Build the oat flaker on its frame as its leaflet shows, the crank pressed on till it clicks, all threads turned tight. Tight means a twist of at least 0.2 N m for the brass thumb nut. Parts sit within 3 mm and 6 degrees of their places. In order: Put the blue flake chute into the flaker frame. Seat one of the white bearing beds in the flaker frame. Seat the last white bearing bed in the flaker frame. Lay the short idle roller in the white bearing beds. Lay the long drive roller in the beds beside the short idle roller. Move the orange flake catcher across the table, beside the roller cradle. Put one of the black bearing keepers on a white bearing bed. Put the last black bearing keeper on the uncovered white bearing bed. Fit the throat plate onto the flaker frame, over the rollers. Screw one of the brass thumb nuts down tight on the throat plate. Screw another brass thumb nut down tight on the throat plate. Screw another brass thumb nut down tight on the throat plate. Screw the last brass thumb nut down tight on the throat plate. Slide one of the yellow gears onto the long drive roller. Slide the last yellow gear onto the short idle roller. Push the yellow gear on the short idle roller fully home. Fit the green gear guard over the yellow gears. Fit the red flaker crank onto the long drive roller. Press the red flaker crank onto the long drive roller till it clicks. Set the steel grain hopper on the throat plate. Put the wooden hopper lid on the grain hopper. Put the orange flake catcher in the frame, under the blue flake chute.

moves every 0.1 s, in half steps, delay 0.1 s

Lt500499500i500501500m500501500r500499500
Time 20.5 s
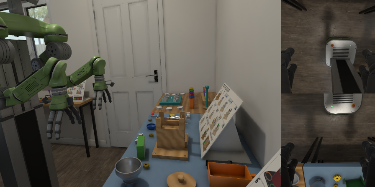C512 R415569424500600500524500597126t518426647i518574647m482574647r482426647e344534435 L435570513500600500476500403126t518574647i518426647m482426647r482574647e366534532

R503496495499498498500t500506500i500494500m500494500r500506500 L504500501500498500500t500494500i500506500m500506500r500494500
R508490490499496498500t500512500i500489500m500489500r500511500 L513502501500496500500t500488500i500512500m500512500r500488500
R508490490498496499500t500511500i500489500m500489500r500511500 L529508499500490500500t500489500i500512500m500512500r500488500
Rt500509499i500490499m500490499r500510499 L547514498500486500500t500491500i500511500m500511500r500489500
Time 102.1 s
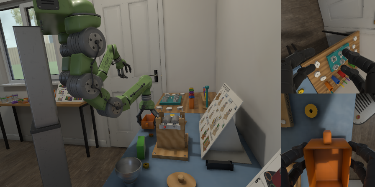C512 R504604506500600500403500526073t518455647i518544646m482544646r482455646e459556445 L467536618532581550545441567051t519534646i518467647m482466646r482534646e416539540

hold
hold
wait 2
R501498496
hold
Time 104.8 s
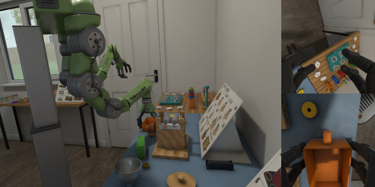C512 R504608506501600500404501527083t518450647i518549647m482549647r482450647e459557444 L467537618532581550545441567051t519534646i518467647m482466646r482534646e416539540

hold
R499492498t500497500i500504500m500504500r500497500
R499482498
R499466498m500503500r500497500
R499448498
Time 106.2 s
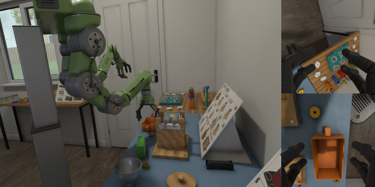C512 R504595506501600500404501527092t518447647i518554647m482554647r482446647e460552445 L467537618532581550545441567051t519534646i518467647m482466646r482534646e416539540

R527456470505490495500t500512500i500488500m500489500r500511500
R541438458506488492500i500488500m500489500r500511500
R552420447508484490500i500488500m500488500r500512500
R559408441509482487500t500502500i500488500m500488500r500512500
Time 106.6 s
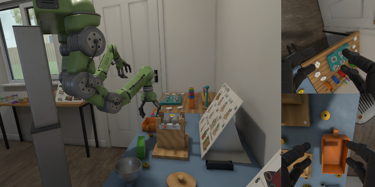C512 R510587501504600503402503521067t518459647i518542647m482543647r482457647e459549443 L467537618532581550545441567051t519534646i518467647m482466646r482534646e416539540

R562404438509482487500t500505500i500488500m500488500r500512500
R562404436507482488500t500510500i500495500m500495500r500505500
R560414430505480488500t500512500i500495500m500495500r500505500
R559426425501480487500t500506499i500490498m500490498r500510498
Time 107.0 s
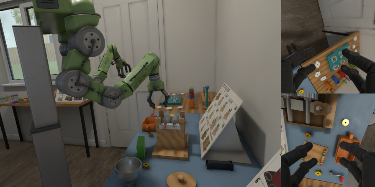C512 R522568489512599511401511509049t518465647i518529647m482530647r482470647e461541439 L467536618532581550545441567051t519534646i518467647m482466646r482534646e416539540

R557442419497478488500i500498500m500497500r500503500
R553458412496478491500t500502500e517474485
R549478402492478494500e519490485
R546492393488478495500e518494483
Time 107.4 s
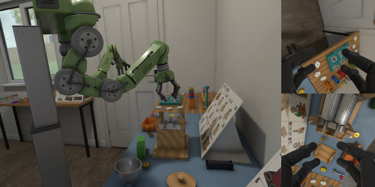C512 R535555472517598513402518493039t518471646i518525646m482526647r482475647e464534436 L467536618532581550545441567051t519534646i518467647m482466646r482534646e416539540

R544508385484476496500e518498481
R541518382483474498500
R539524380481474499500
R540524378481476499500
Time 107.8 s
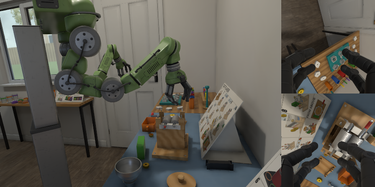C512 R544556449517598508405519475038t518473647i518527647m482527647r482473647e467533432 L467536618532581550545441567051t519534646i518467647m482466646r482534646e416539540

R540526378482476501500
R540526378482476501500
R541526380482474501500
R539526380482474503500
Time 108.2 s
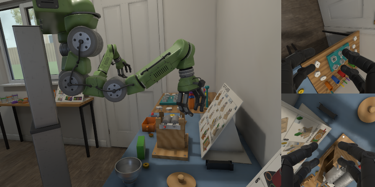C512 R552562424516599499411514456038t518473647i518527647m482527647r482473647e473532427 L467536618532581550545441567051t519534646i518467647m482466646r482534646e416539540

R535532381485474504500
R533538382487472506500
R529548383492468508500
R526554386496466509500e547506452 Le500498500
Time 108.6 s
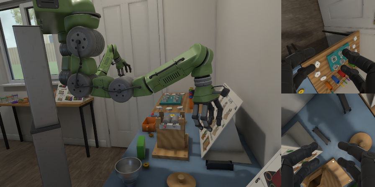C512 R560568399512599492421505439038t518473647i518527647m482527647r482473647e481531421 L467536618532581550545441567051t519534646i518467647m482466646r482534646e416539540

R520564387503466510500e549506444 Le500496500
R517568392506466513500
R515572399507466513500
R512572414506470509500
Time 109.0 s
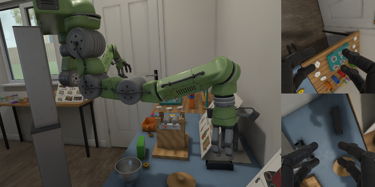C512 R564581376504600496438500421038t518473647i518527647m482527647r482473647e492530409 L467536618532581550545441567051t519534646i518467647m482466646r482534646e416539540

R507568447505482503500
R503556479500492500500
R498534499
hold
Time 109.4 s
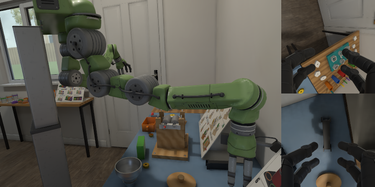C512 R566595363499600501450500413038t518473647i518527647m482527647r482473647e499529400 L467536617532581550545441567051t519534646i518467647m482466646r482534646e416539540

R499500504
R501498502499500498500
R500502500
R499520502
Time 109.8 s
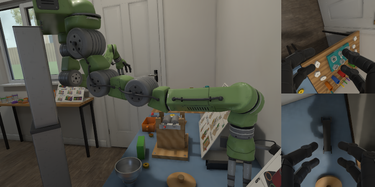C512 R566597363500600500450500413038t518473647i518527647m482527647r482473647e499530400 L467536618532581550545441567051t519534646i518467647m482466646r482534646e416539540

R499538504
R499548504
R499548502t500503500i500497500m500497500r500503500
R498538501t500509500i500491500m500491500r500509500
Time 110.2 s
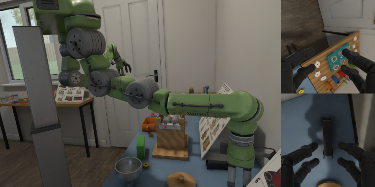C512 R566604364500600500450500413038t518473647i518527647m482527647r482473647e499532400 L467536617532581550545441567051t519534646i518467647m482466646r482534646e416539540

R498522501t500513500i500488500m500487500r500513500
R496508501t500511500i500488500m500488500r500512500
Rt500507497i500490496m500490496r500511496
R496500501t500513492i500479489m500476488r500523488
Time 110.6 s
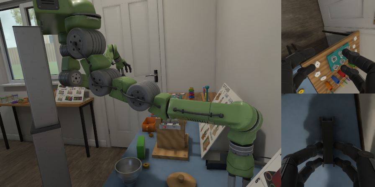C512 R566610364500600500450500413017t518484647i518517647m482519648r482482648e499534400 L467536617532581550545441567051t519534646i518467647m482466646r482534646e416539540

Rt500523487i500467480m500463478r500536478
Rt500524487i500466480m500462477r500538477
Ri500467481m500463478
Rr500537478
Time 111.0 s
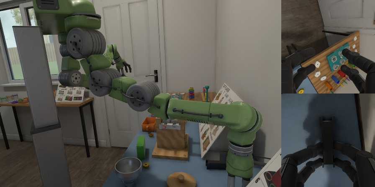C512 R566610364500600500450500413013t518486645i518514645m482517646r482483646e499534400 L467536618532581550545441567051t519534646i518467647m482466646r482534646e416539540

hold
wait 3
R499496502
hold
hold
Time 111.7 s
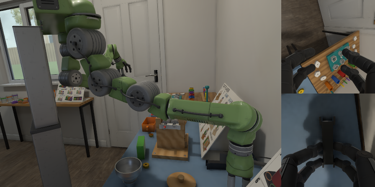C512 R566610364500600500450500413013t518486645i518515645m482517646r482483646e499534400 L467536617532581550545441567051t519534646i518467647m482466646r482534646e416539540

R496498501
hold
R496494501
R498478501
R497460503499502498500
R492446519499514498500
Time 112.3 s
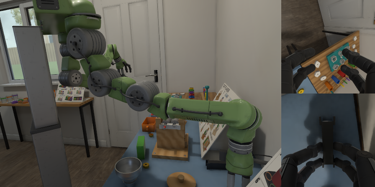C512 R566607364500600500450500413013t518486645i518515645m482517646r482483646e499534401 L467536617532581550545441567051t519534646i518467647m482466646r482534646e416539540

R485446539500530500500
R480458567502554501500
R477474587502570501500
R476486589501572502500
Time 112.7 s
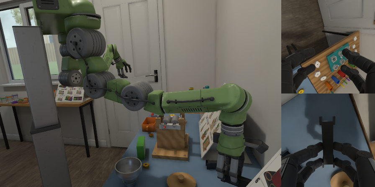C512 R564598374501600500428501430013t518486645i518515645m482517646r482483646e494535406 L467536617532581550545441567051t519534646i518467647m482466646r482534646e416539540

R477490578501564502500
R484492556502548501500
R489494536502530501500
R494496516501514502500
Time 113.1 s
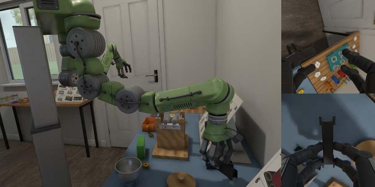C512 R560596388501600500407501464013t518486645i518515645m482517646r482483646e487540414 L467536618532581550545441567051t519534646i518467647m482466646r482534646e416539540

R497500505
hold
hold
R498496501
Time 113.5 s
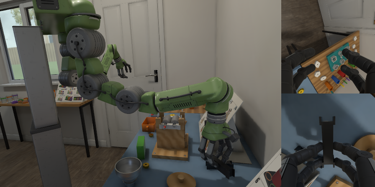C512 R560596389500600500405500467013t518486645i518515645m482517646r482483646e487540415 L467536618532581550545441567051t519534646i518467647m482466646r482534646e416539540

R498488501e498490501 L496490501e501494502
R498474501e498478501 L496474501e503480503
R498458499e500468500 L498458499e506466507
R498458499e500466500 L498460499e503466505
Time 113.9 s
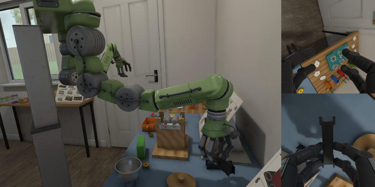C512 R560593389500600500405500467013t518486645i518515645m482517646r482483646e487538415 L467533618532581550545441567051t519534646i518467647m482466646r482534646e416537540

R498464501e500468500 L498466501e502468501
R498470501e500470500 L498470501e500468500
R498468501e500470500 L498468501e500468500
R498468501e500468500 L498470499e500470500
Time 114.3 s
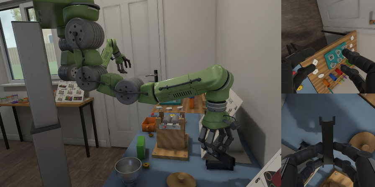C512 R560585389500600500406500467013t518486645i518515645m482517646r482483646e487532415 L467526618532581550545441567051t519534646i518467647m482466646r482534646e417530541

R498466501e500468500 L496468501e501470502
R496466501e500468500 L496468501e501470502
R498466499e500470500 L496468501e500468500
R498470501e500470500 L498470499e500470500
